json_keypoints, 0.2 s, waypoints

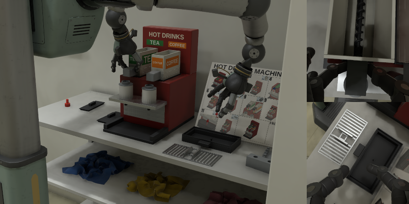R 524 -323 152, -21 35 -91, 75 65 8, 28, tips 0 -24 144, 23 102 129, 0 22 146, -23 103 129. L 511 70 251, 44 4 -90, 7 -100 -1, 25, tips 0 21 143, 23 -78 144, 0 -22 145, -23 -79 145. Base. Camera -630 -861 576, 77 56 -30, 59 -81 2
{"right": {"points": [549.9, -365.3, 261.0, 506.2, -338.6, 149.9, 542.6, -307.1, 153.6], "thumb": [0.0, -23.9, 144.4], "index": [23.0, 102.5, 128.9], "middle": [0.0, 22.1, 146.4], "ring": [-23.0, 102.5, 128.9]}, "left": {"points": [457.7, 65.1, 358.2, 512.5, 47.7, 250.4, 509.3, 92.9, 251.0], "thumb": [0.0, 21.1, 142.7], "index": [23.0, -78.3, 144.5], "middle": [0.0, -21.8, 145.2], "ring": [-23.0, -79.2, 144.9]}, "base": [0.0, 0.0, 0.000]}

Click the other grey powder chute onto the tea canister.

{"right": {"points": [550.1, -365.3, 260.4, 506.2, -338.7, 149.2, 542.9, -306.9, 153.0], "thumb": [0.0, -24.3, 144.3], "index": [23.0, 102.3, 129.1], "middle": [0.0, 22.4, 146.4], "ring": [-23.0, 102.3, 129.1]}, "left": {"points": [457.7, 65.6, 356.3, 511.9, 56.7, 248.7, 509.9, 84.6, 249.0], "thumb": [0.0, 22.1, 142.7], "index": [23.0, -77.3, 144.5], "middle": [0.0, -20.8, 145.2], "ring": [-23.0, -78.8, 145.1]}}
